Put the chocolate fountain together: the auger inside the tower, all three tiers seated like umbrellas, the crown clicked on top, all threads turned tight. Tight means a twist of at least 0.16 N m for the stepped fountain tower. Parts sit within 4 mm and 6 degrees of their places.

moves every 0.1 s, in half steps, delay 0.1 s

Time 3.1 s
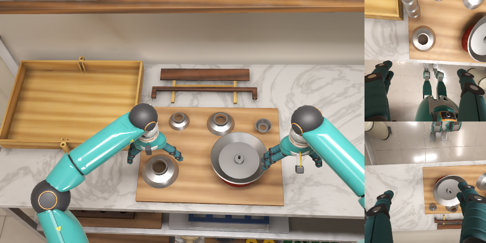C560 R558780378500600500400500505126t500425646i512574647m488574647e600739318 L460791391500600501600500496126t500575645i512426647m488426647e404746344

hold
B501501499
B503505497
B507510494
B511516490
B514521487
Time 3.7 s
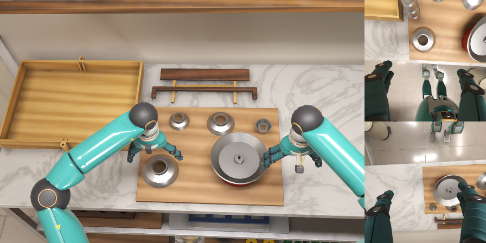C560 R557780378500600500400500506126t500425646i512574647m488574647e597739319 L459791393500600501600500495126t500575645i512426647m488426647e402746348

B517525484
B520528482
B522531481
B523533479
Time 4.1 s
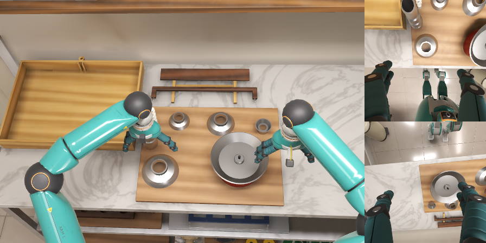C560 R552780384500600500401500511126t500425646i512574647m488574647e589739322 L455791403500600501599500490126t500575645i512426647m488426647e395746362

B524535478
B525535477
B526536477
B525535477
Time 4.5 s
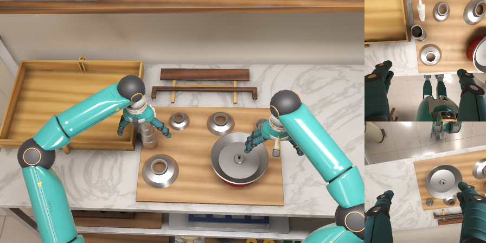C560 R545780391500600500402500518126t500425646i512574647m488574647e578739327 L450791417500600501599500483126t500575645i512426647m488426647e388746380

B524534478
B523533479
B521530481
B518526483
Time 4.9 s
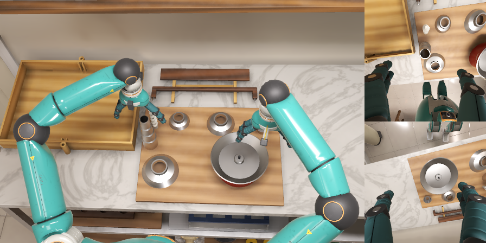C560 R541780397500600500403500524126t500425646i512574647m488574647e570739331 L447791429500600500597500477126t500575645i512426647m488426647e383746393

B515522486
B512518489
B509513492
B506508494
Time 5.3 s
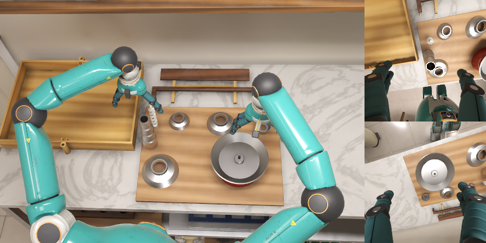C560 R537780403500600500404500528126t500425646i512574647m488574647e564739335 L445791439501600500596500473126t500575645i512426647m488426647e380746405

hold
hold
hold
hold
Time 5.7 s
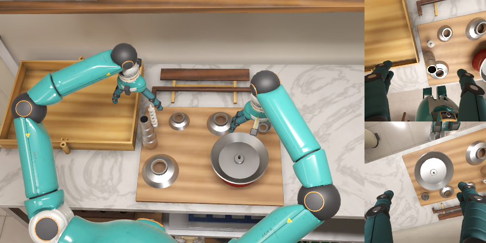C560 R537780404500600500404500529126t500425646i512574647m488574647e563739336 L445791441501600500596500472126t500575645i512426647m488426647e379746408

hold
hold
hold
hold
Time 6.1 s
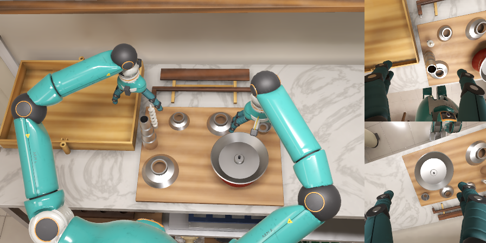C560 R537780404500600500404500529126t500425646i512574647m488574647e563739336 L445791441501600500596500472126t500575645i512426647m488426647e379746408

R502500498t500508500i500492500m500492500 L500502502498488498500t500492500i500509500m500509500
R504500499t500512500i500488500m500488500 L497506504495474495500t500488500i500512500m500512500
R511500498t500511500i500489500m500489500 L497510507489454492500t500489500i500511500m500511500
R515500497t500509499i500490499m500490499 L496512509486436487500t500491499i500511499m500511499
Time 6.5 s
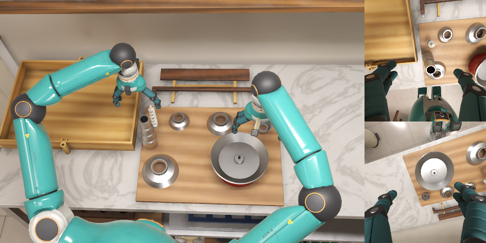C560 R538780403500600500404500529109t500436646i512562647m488562647e563739335 L444792441504600497599495491110t500564646i512437647m488437647e378747408

R522500494t500507500i500489500m500489500 L496514509482426486500t500493500i500511500m500511500
R526500491t500506500i500489500m500489500 L494514509478422488500t500494500i500511500m500511500
R533500490t500506500i500488500m500488500 L494514509474420489500t500494500i500512500m500512500e478506498
R536502491t500507500i500489500m500489500 L496512509473420491500t500493500i500512500m500512500
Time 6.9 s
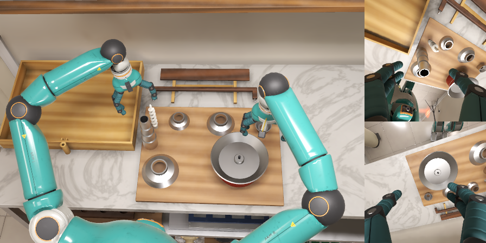C560 R543780402499600500404500529088t500444646i512550647m488550647e565741333 L444796443519597487587490548088t500556646i512451647m488451647e373750408

R541502488t500507500i500489500m500489500 L496510509471422494500t500492500i500512500m500512500
R543500486t500508500i500488500m500488500 L496514509464422495500t500492500i500512500m500512500
R545500486t500509500i500489500m500489500 L496514509462424497500t500491500i500512500m500512500
R545500488t500509500i500495500m500495500 L495514507460426498500t500491500i500505500m500505500
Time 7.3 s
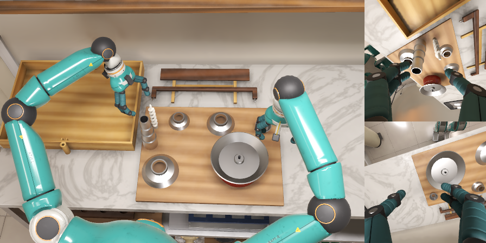C560 R552780399499600500404499529066t500453646i512536647m488536647e569743329 L443798445533592478546505589064t500547646i512465647m488465647e369753409

R545500486t500509500i500496500m500496500e510506482 L495514507457426500500t500491500i500505500m500505500
R543500486500500498500t500510500i500497500m500497500e508504481 L496514509455428501500t500489500i500504500m500504500e488508500
R543500486t500503499i500495499m500495499e509506483 L496514509453432503500t500496500i500501500m500501500
R543500486t500513497i500488497m500488497e509508485 L496512509448432506500t500492499i500508499m500508499
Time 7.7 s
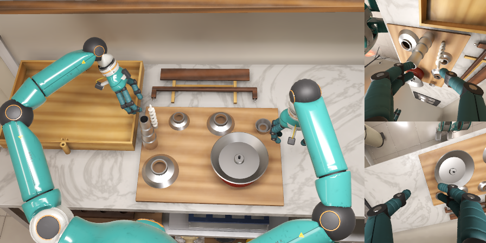C560 R561780397500600500404500529052t500463646i512532647m488532647e570744327 L443801446545584471501532595050t500536646i512469647m488469647e367754409

R541500488t500503500i500498500m500498500e509508487 L496514509446436508500t500497500i500501500m500501500
R539500489t500512498i500494499m500494499e506506489 L496516509446438508500t500497500i500502500m500502500
R535498488t500498501i500506501m500506501 L496516509443440509500t500497500i500498500m500498500
R527500489 L494518511438442512500t500498500
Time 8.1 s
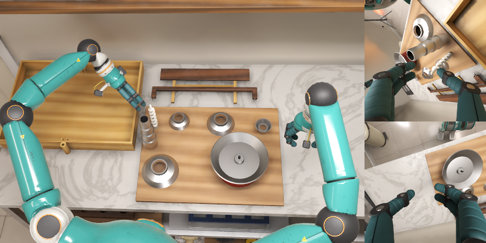C560 R571780394500600500404500529036t500472644i512526646m488526646e572746323 L442804448559571462454568557042t500532646i512472647m488472647e365758410

R522500494 L496518511436446514500
R517500495 L496520511436448514500
R511500496 L496522511434452516500
R507500497 L495522513429454517500
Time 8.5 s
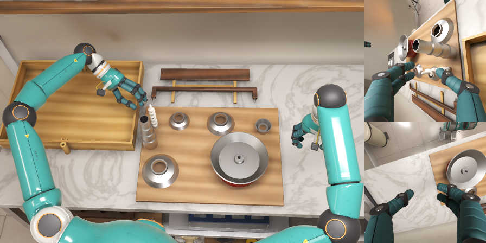C560 R574780392500600500404500529046t500468645i512531646m488531646e573747322 L441808450568558455435576498042t500531646i512471646m488471646e366764412

R504500499 L495524515429458517500
L495528515429460519500
L495532517427464520500
L494534519425468520500e531542516
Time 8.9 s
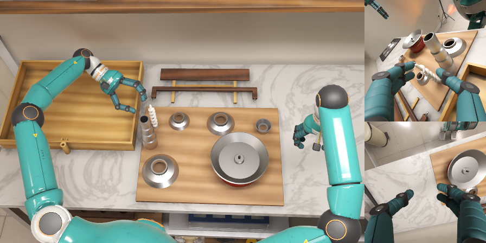C560 R575780392500600500404500529046t500468645i512531646m488531646e573747322 L440813454576541450435550443042t500531646i512471646m488471646e369772416

L493540523427472520500
L493544525433476520500
L494540521448484514500
L495528513468490508500
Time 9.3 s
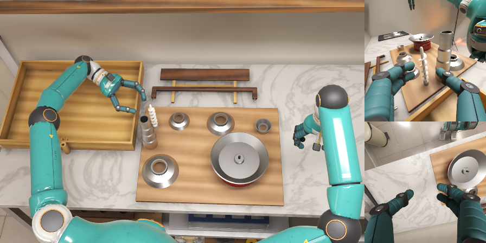C560 R575780392500600500404500529046t500468645i512531646m488531646e573747322 L439821458580528448443510418042t500531646i512471646m488471646e376781419

L499514506485496503500
hold
hold
L500500500
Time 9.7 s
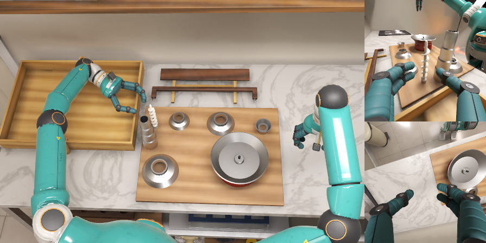C560 R575780392500600500404500529046t500468645i512531646m488531646e573747322 L438823459581524447445500416042t500531646i512471646m488471646e380788420

hold
L509502498
L518504491
L532506482
L540510473t500496500i500504500m500504500
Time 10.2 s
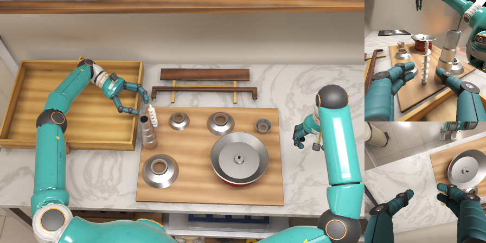C560 R575780392500600500404500529046t500468645i512531646m488531646e573747322 L441824458581524447445500416042t500531646i512471646m488471646e380788420

L540512473t500488500i500512500m500512500
L533510478t500488500
L523506486t500488500i500512500m500512500
L512504492t500497500i500502500m500502500
